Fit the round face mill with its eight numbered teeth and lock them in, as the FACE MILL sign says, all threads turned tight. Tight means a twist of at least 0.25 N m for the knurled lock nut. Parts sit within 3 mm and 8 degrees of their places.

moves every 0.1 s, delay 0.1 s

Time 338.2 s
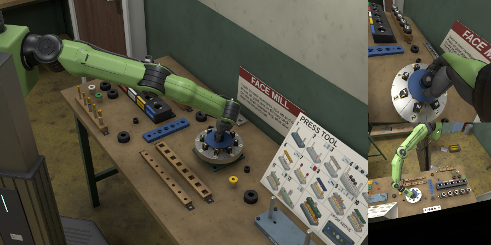C538 R539785595486599503523500597049t515515624i524579626m506579625r490540565e482701560

R498499501499485492500i500494500
R499499500499491495500t500504500i500494500m500495500
Rt500504500i500497500m500496500
R499500499500500500500t500504500i500500499m500496500
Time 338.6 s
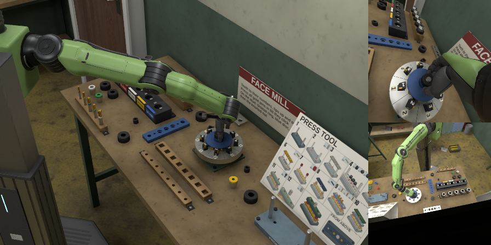C538 R539785595496600500504500600038t515520624i524573626m506573625r490540566e482700562

R499500499t500504500m500496500
Rt500504500m501500500
Rt500504500
Rt500500499i500501501m500499500
Rt501513496i499493499m500491497r500500499
Rt503527491i498485497m499484495r500500497
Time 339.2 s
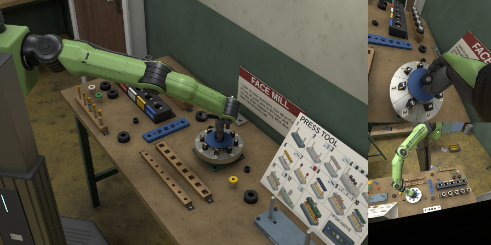C538 R538785595496600500504500600033t515525624i524575626m506572625r490540566e482700561

R500500500500501500500t504537485i498480495m499480492
R500499500500507503500t503533487i498483496m499482493r500500497
R501499500501514507500t504534486i498483495m500482493r500500497
R501500499502517509500t505536485i497482495m500480492r500500497
R502500499502517509500r500500497
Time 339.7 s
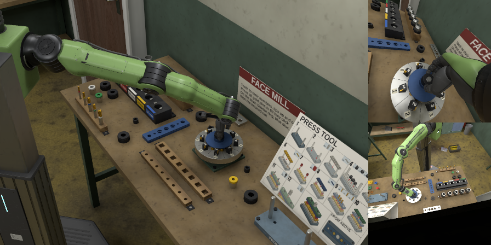C538 R538785595491600501514500599029t513527624i524572625m505570625r490540562e482700561

R502500499502517509500t509536485r500501497
R502501498503517509500
R502501498504517509500t512536484r500501498
R502501498504516509500
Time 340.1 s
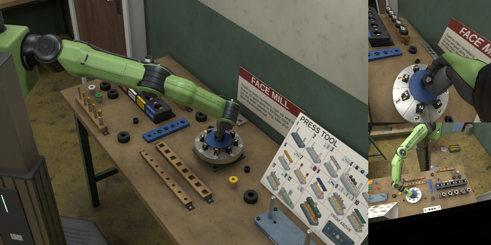C538 R538785595480598507534500594028t509528623i524571625m506571625r490541558e481702559

R502501498503511506500t516536484r500501498
R500501499
Rt517534485i497482494r500501499
hold
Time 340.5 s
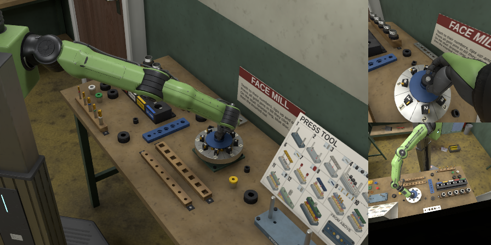C538 R539785595472595516550500587026t508530623i525571625m506571625r490542556e481704558

R500501500500502501500
R500501500502505503500t518534485i496481494
R500501499503508505500
R500501499504510506500t519534484i495481494m499479491
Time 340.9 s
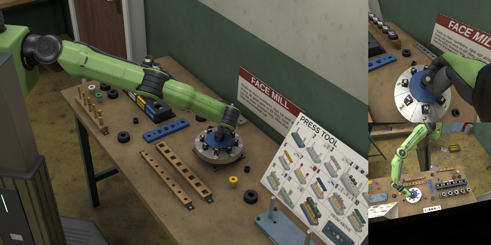C538 R539785594471594517552500585026t508530623i526571625m506571625r490543556e481704558

R500502499504510506500
R500501499503507504500t521534484
hold
Rt520533485i497479494m500481492
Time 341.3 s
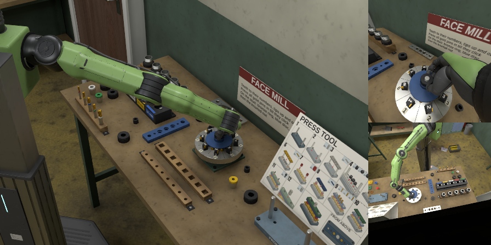C538 R539785594467591525561500579025t510531622i524573625m505569625r490543556e480707556

R496500503500501501500
hold
Rt515525490i498484496m500486495
R496500503499498500500t505509498i499494499m500495499
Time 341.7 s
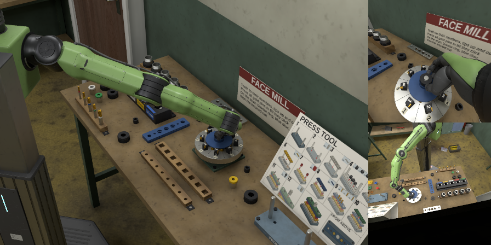C538 R540785594467591526562500578025t511531623i523573625m506568625r490543556e480707556

R495500504499497498500t500499500i500501500m500501500
R496500504499497499500t500498500i500502500m500502500
R496500503t501497500i500503500m500504500
Rt502497500i500504500m500504500
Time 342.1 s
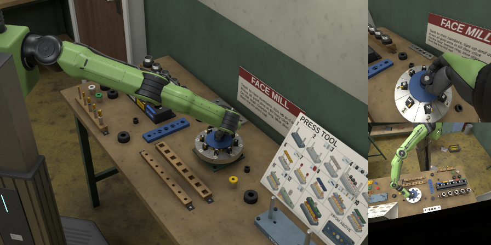C538 R539785594468592524560500580028t510529623i523574625m505570625r490543556e480706556

R499500502499499499500t504487501i500508500m500509500r500498504
R499499502497492494500t505486501i500504500m501509500r500497506
R499498502494483489500t504491501i501500500m501504500r500498508
R498498503492476486500t502498500i500497500m501499500
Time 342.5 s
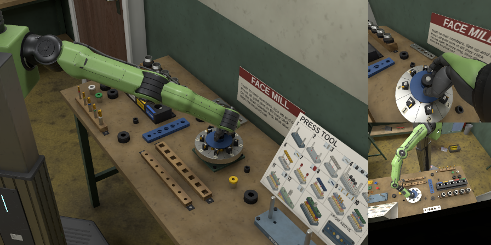C538 R539786595470593520556500583049t513517624i523582625m506580625r490541559e480705557

R497499503493473484500t500501500r500500504
R497499502495471483500i500499500
R497499501497469483500
R497499501499469484500
